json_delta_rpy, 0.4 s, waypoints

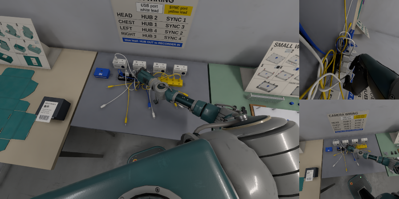R 588 -149 67, 84 -35 -42, 41 91 7, 10, tips 18 29 106, 17 65 108, 7 43 74, -10 40 65, -22 39 59. Base. Head -18 65. Camera 109 -22 741, 39 -13 -91, -31 -95 0

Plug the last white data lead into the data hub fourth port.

{"arm": {"position": {"x": -0.8, "y": 0.2, "z": -0.1}, "rotation": {"roll": -0.3, "pitch": 0.4, "yaw": -0.2}, "grip": 0.05, "thumb": {"thumb_x": -0.9, "thumb_y": 4.4, "thumb_z": -0.1}, "index": {"index_x": 0.6, "index_y": -4.7, "index_z": -0.1}, "middle": {"middle_x": 0.0, "middle_y": 0.4, "middle_z": -0.4}, "ring": {"ring_x": 0.0, "ring_y": 0.1, "ring_z": 0.4}, "little": {"little_x": 0.4, "little_y": 0.1, "little_z": 0.0}}, "base": {"forward": -0.1, "left": 0.1, "turn_left": 0.0}}
